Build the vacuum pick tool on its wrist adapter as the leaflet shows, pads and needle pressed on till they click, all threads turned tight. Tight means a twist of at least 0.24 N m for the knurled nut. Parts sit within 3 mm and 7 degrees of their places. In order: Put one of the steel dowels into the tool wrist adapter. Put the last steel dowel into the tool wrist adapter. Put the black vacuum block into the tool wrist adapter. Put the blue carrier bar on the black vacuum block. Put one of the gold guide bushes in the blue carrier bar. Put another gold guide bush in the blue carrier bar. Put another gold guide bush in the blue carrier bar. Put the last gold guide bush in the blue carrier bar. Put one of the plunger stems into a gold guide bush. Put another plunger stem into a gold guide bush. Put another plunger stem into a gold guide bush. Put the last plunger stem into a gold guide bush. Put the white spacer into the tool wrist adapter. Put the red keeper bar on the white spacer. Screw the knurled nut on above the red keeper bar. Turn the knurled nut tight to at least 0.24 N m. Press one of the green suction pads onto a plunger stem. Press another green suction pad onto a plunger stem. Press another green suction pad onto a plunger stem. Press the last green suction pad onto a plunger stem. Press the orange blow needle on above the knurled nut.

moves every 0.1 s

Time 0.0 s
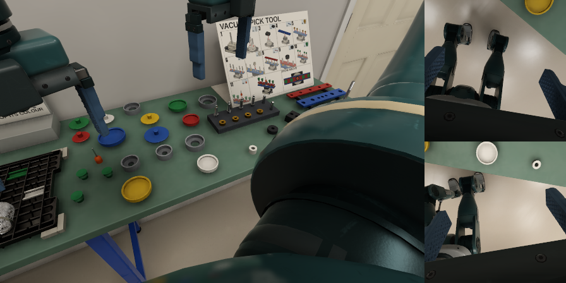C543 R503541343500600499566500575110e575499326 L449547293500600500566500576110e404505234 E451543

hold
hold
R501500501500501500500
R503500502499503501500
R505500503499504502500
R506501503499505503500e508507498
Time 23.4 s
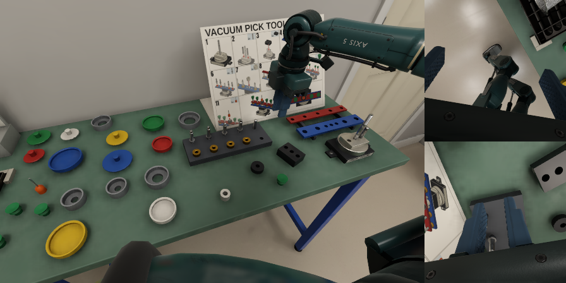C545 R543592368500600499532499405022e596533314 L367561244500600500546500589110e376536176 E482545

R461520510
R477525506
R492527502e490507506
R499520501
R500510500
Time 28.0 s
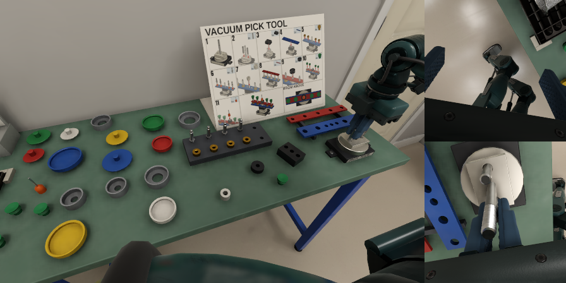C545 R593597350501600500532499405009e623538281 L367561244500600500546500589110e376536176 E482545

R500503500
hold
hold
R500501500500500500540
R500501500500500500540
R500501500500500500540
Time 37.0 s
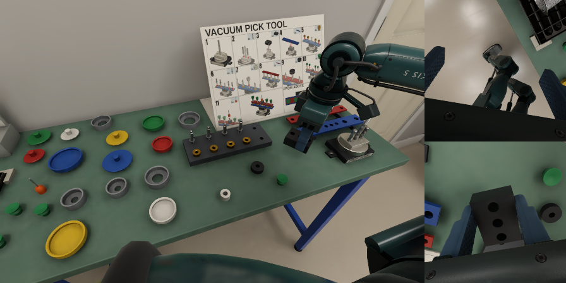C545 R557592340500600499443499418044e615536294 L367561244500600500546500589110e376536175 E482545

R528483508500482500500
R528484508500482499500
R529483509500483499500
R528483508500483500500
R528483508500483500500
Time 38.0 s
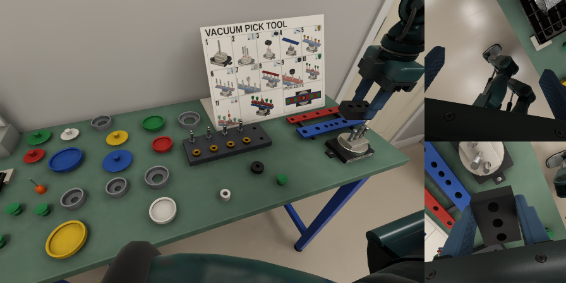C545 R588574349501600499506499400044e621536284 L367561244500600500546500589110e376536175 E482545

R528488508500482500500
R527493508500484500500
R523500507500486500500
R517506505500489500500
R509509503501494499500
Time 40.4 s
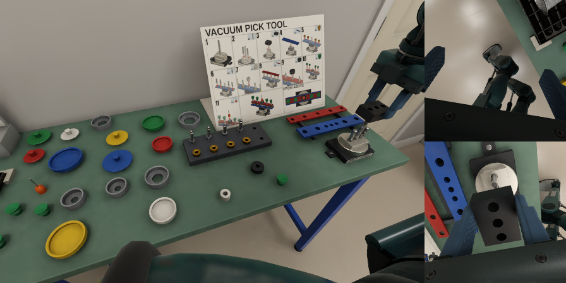C545 R601578353501600499533499405044e622537282 L367561244500600500546500589110e376536175 E482545

R500503500
R500501500
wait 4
R500500500
hold
hold
hold
R500504500
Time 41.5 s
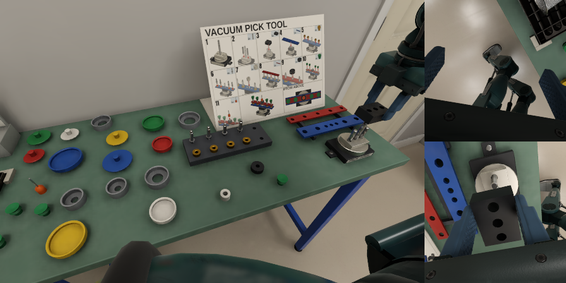C545 R601579353501600499533499405044e622537282 L367561244500600500546500589110e376536175 E482545

R500509500
R500514500
R500517500
R500518500
R500518500499501500500
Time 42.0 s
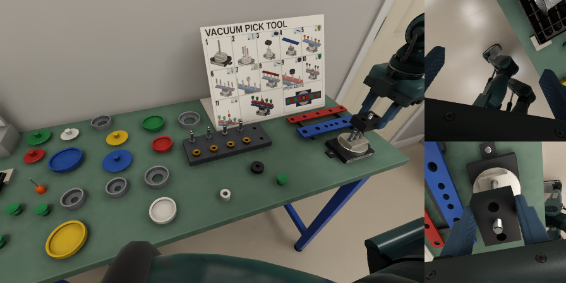C545 R601587353501600499533499405044e623538281 L367561244500600500546500589110e376536175 E482545

R500517500
R500517500
R500517500
R500516500
R500512500
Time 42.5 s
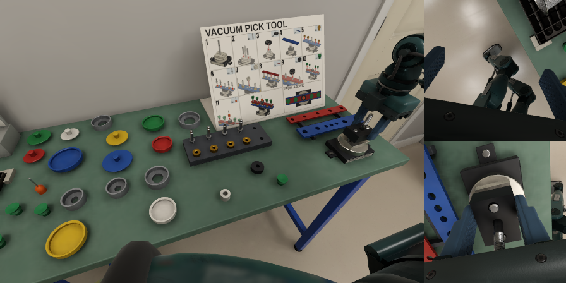C545 R601597353501600498532498405044e622538282 L367561244500600500546500589110e376536175 E482545

R500508500
hold
R500501500
hold
hold
R500500500
hold
hold
hold
R500500500500500500510
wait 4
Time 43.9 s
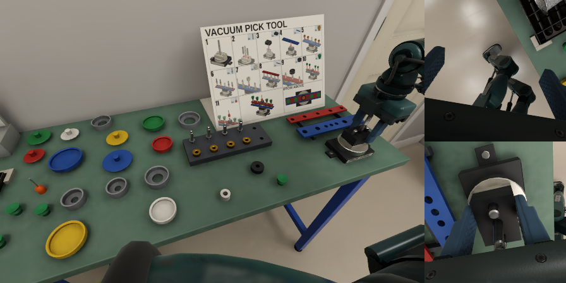C545 R601599353501600498532498405044e622539282 L367561244500600500546500589110e376536176 E482545

hold
hold
hold
hold
R500497500
R500493500
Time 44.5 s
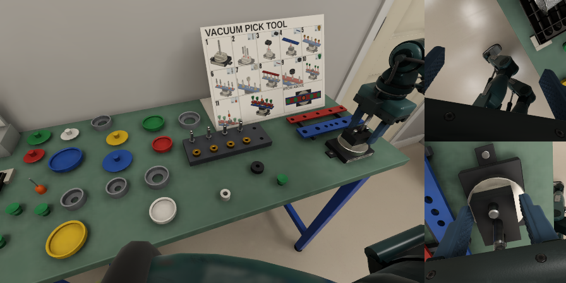C545 R601599353501600498532498405054e622539282 L367561244500600500546500589110e376536176 E482545

R500488500
R500481500
R499470501
R497463506
R494459516
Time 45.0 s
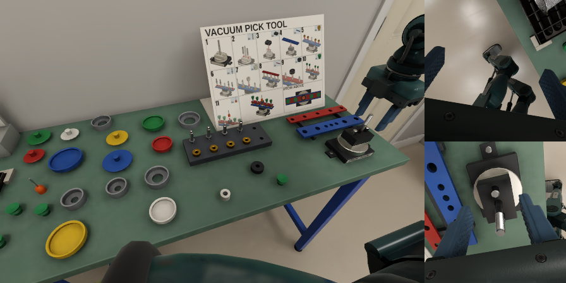C545 R600585354501600499532498405054e622538283 L367561244500600500546500589110e376536176 E482545

R490468526500500500500
R486488535
R486511538
R489532530501500500500
R494543519
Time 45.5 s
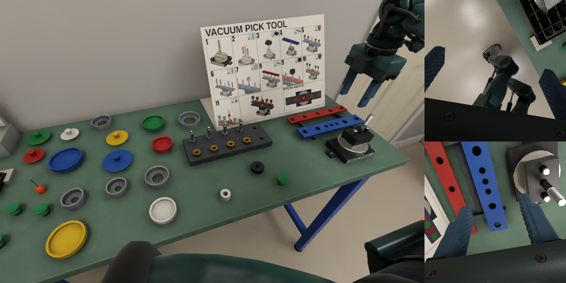C545 R594583371501600499532498405054e612537298 L367561244500600500546500589110e376536175 E482545

R498542510
R499535505e498506503
R499525502e500501501
R500514500e500500500
Re500502500
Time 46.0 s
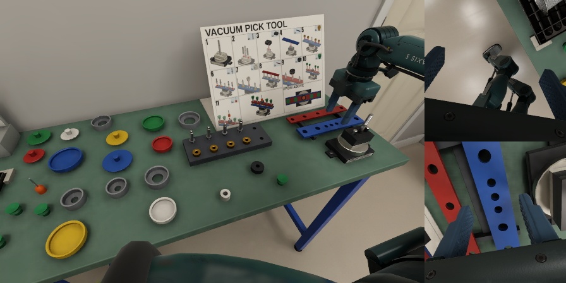C545 R593600374501600499532499405054e611539301 L367561244500600500546500589110e376536175 E482545

R500501500
hold
hold
R500505500
R499510500
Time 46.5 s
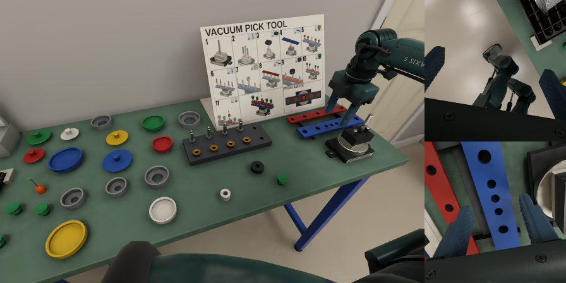C545 R593601374501600499532499405054e611540301 L367561244500600500546500589110e376536176 E482545

R499516500
R499519500
R500517500
R500511500
hold
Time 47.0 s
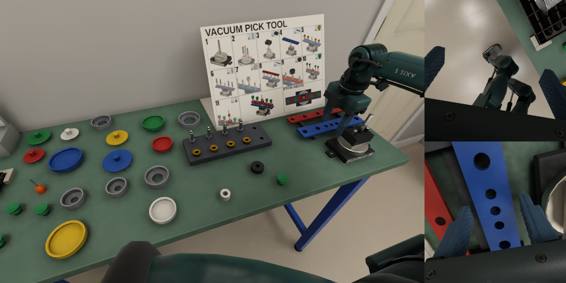C545 R593609373501600499532499405054e610542301 L367561244500600500546500589110e376536176 E482545

hold
hold
R500500500500500500460
R500500500500500500460
R500500500500500500460
R500500500500500500460
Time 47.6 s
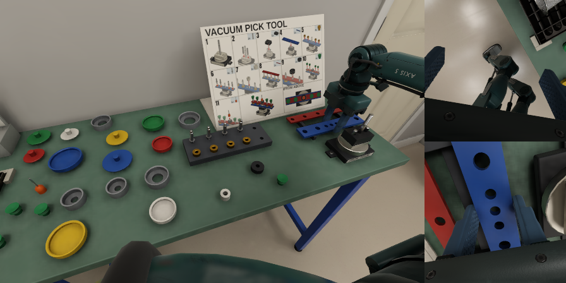C545 R593609374501600499532499405040e610542301 L367561244500600500546500589110e376536176 E482545

R500500500500500500490
R500500500500500500490
R500497500500500500490
R500491500
R500482500
R500474499
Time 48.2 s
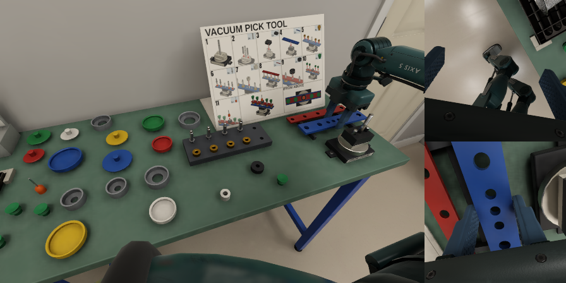C545 R593604373501600499532499405040e610541301 L367561244500600500546500589110e376536176 E482545

R501465497
R502458495
R502456490
R503457485
R506463477
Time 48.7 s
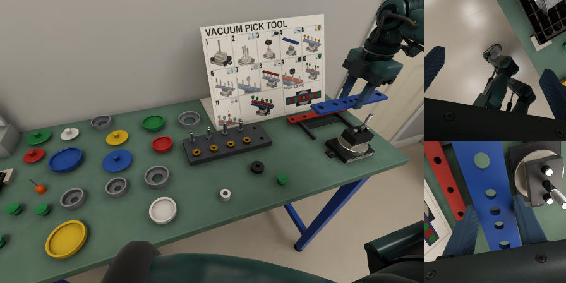C545 R594581368501600500532500405040e614536297 L367561244500600500546500589110e376536176 E482545

R509471468
R509483465
R508494468
R505502476
R503507487
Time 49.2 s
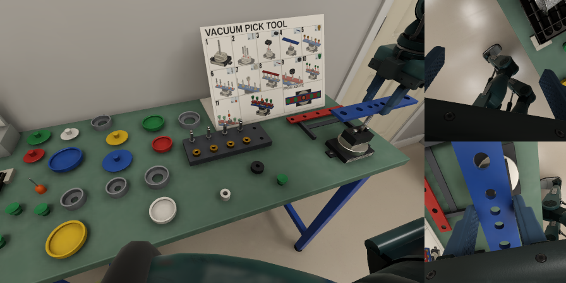C545 R598576352501600500532500405040e622537283 L367561244500600500546500589110e376536176 E482545

R501507496
hold
hold
hold
R500501500
R499503500
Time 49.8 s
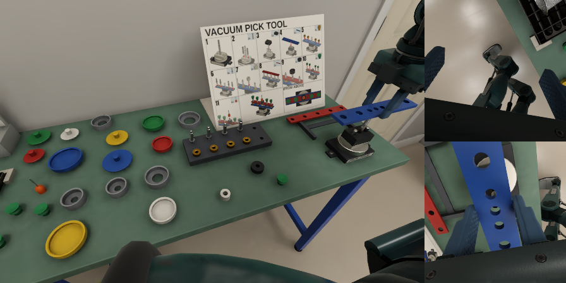C545 R598578352500600499532499405040e622537282 L367561244500600500546500589110e376536176 E482545

R499505500500500499500
R499505500
R499505500
R500504500
R500504500
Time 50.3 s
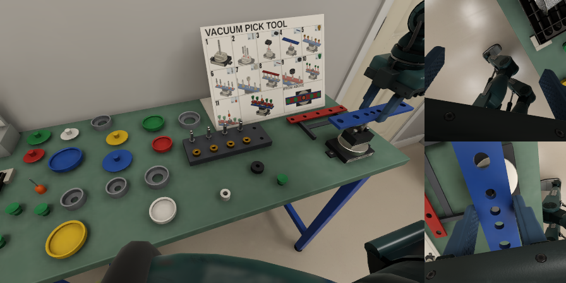C545 R598581352501600499532499405040e622537282 L367561244500600500546500589110e376536176 E482545

R500503500
hold
hold
hold
R500505500
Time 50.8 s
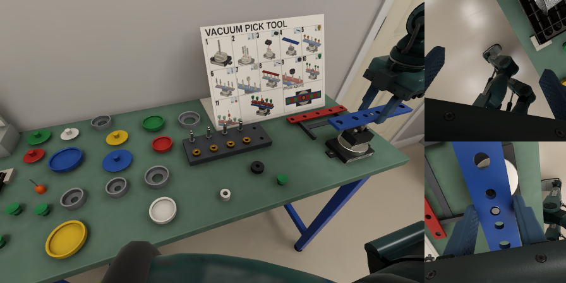C545 R598582352501600499532499405040e622537282 L367561244500600500546500589110e376536176 E482545

R500511500
R500516500
R500518500499499500500
R500519500
R499518500500500500500
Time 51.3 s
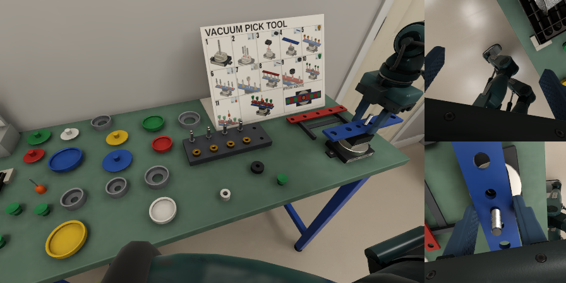C545 R598592352501600498533498405040e622538282 L367561244500600500546500589110e376536175 E482545

R500514500
R500509500
R500505500
hold
R500500500
hold
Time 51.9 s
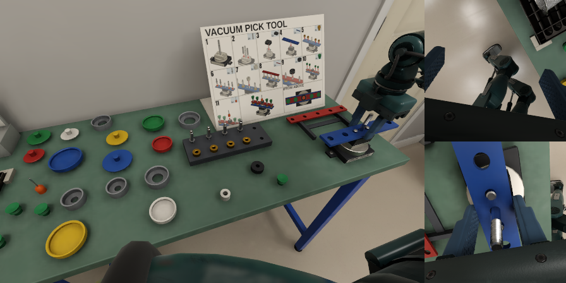C545 R598595352501600499532498405040e622538282 L367561244500600500546500589110e376536176 E482545

R500501500500500499510
R500501500500500499507
hold
hold
R500499500
R500498500
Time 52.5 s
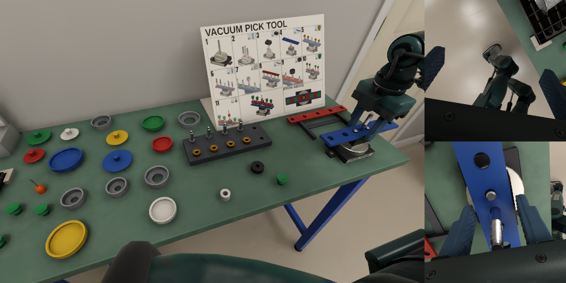C545 R598595352502600498532498405047e622538282 L367561244500600500546500589110e376536176 E482545

R500496500
R500492500
R498489500
R488483501
R475480501
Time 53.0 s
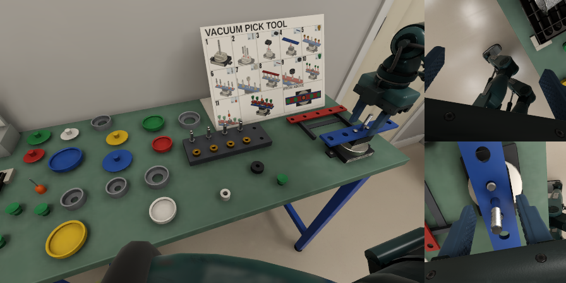C545 R596590352502600499532498405047e622538283 L367561244500600500546500589110e376536176 E482545

R462488501
R453498502500500501500e489496520
R450504502e486496523 Le501499501
R450507502e484497524
R449507502
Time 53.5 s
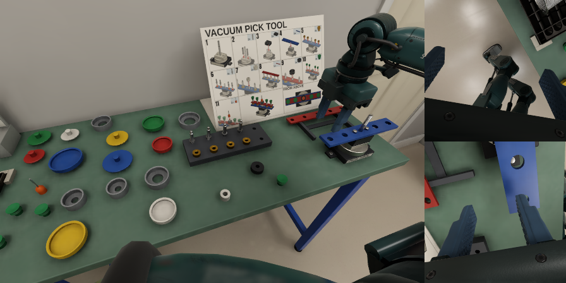C545 R571589353502600499532498405047e616537294 L367561244500600500546500589110e376536176 E482545

R449507502
R449508502
R450508503
R450508503
R450510502
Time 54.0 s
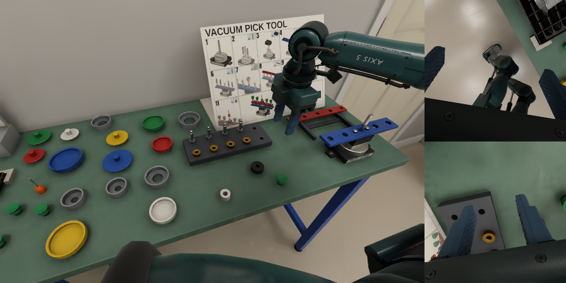C545 R546593354502600499532498405047e602538309 L367561244500600500546500589110e376536176 E482545

R452514502
R457520502500500501500e471505520
R470524501e479506513
R484525501e489508506
R494520500
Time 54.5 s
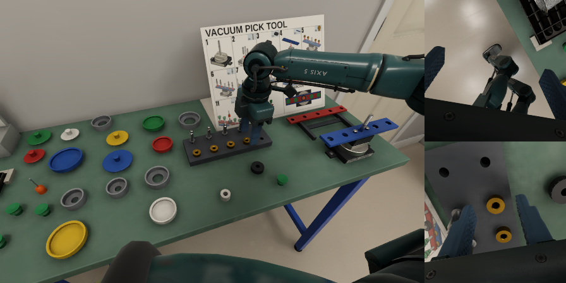C545 R524603355501600499532498405047e589541319 L367561244500600500546500589110e376536175 E482545

R499513500
R500506500
R500502500
hold
hold
R500499500500500500460
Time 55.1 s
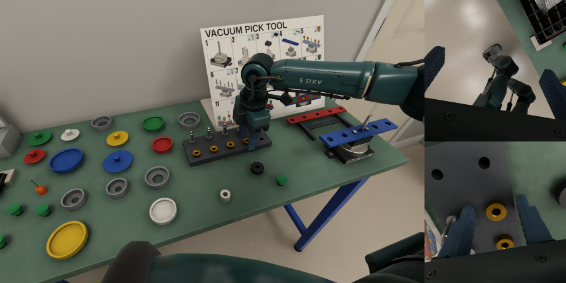C545 R523608355501600499532499405047e588543319 L367562244500600500546500589110e376536175 E482545

R500498499500500500460
R500498499500500500460
R500498500500500500463
R500496500
R500493500
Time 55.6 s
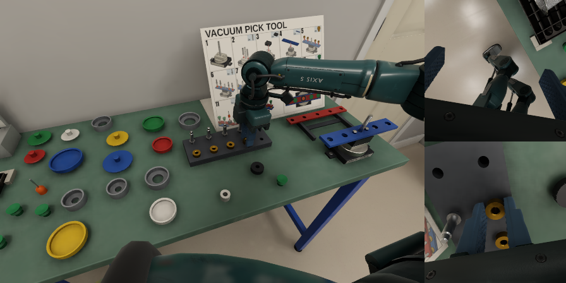C545 R523607355501600499532499405021e588543319 L367562244500600500546500589110e376536175 E482545

R500488500
R501483500
R507476500
R517470501
R531470502
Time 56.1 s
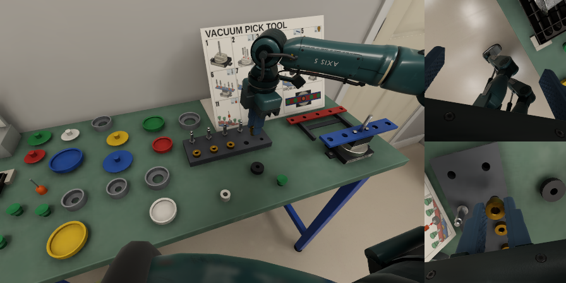C545 R529594355501600499532499405021e592539317 L367562244500600500546500589110e376536175 E482545

R542473502
R549479502500500500500
R551483502
R551485502
R551485502
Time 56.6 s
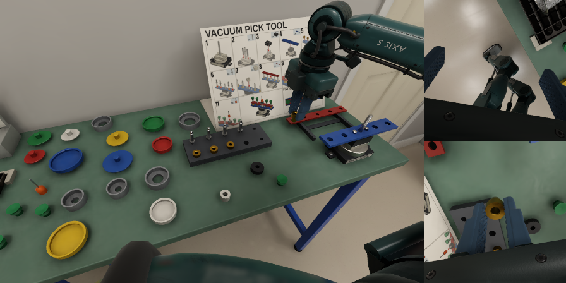C545 R556584356500600499532499405021e607536305 L367562244500600500546500589110e376536175 E482545

R551484502
R552485502
R552485503
R551486503
R552487503
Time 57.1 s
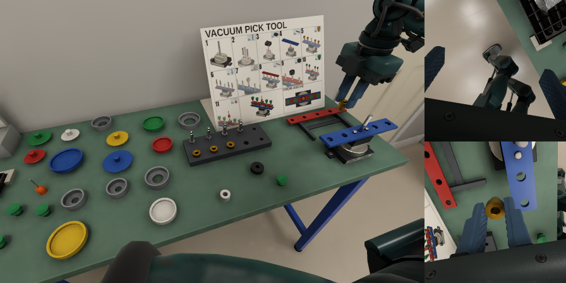C545 R581576358500600499532499405021e616536293 L367562244500600500546500589110e376536175 E482545

R552489502
R553492502
R553497503
R551507503
R547516503
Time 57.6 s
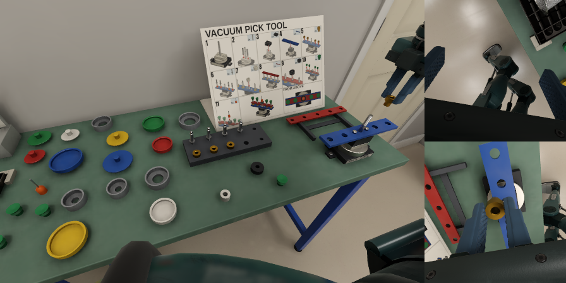C545 R613575359500600499532499405021e620536287 L367562244500600500546500589110e376536175 E482545

R536526502501501499500
R522532501
R510527501
R503517501
R500508500
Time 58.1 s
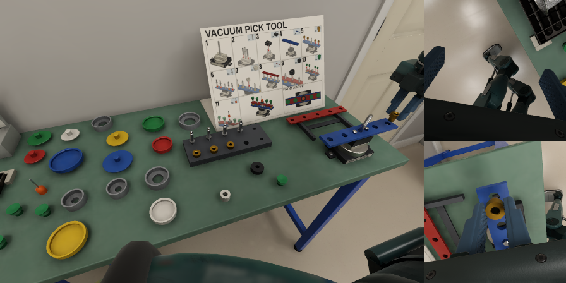C545 R621587360501600499532499405021e621538285 L367562244500600500546500589110e376536175 E482545

hold
R500500500
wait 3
R499501500
R499503501500499501500
R499505502
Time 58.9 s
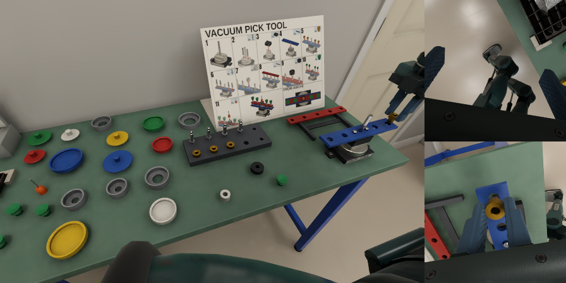C545 R621588360500600499532499405021e621538285 L367562244500600500546500589110e376536175 E482545

R500505501
R500504500
R500504500
R500504500
R500505500
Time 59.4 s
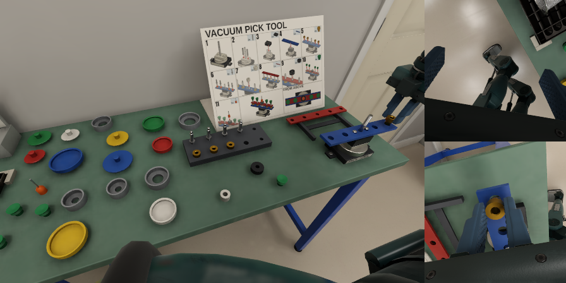C545 R621591360500600500532499405021e621538285 L367562244500600500546500589110e376536175 E482545

R500505500
R500505500
R499505500
hold
hold
